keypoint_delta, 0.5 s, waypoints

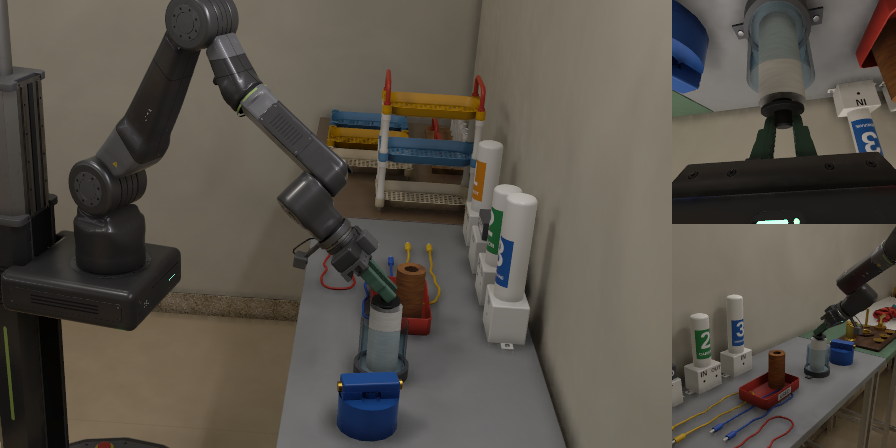R 135 731 1481, 71 69 -9, 13 0 99, 20. Camera 1743, 2 38 92, 100 -6 0

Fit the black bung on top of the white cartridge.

R503517499500502521495502482
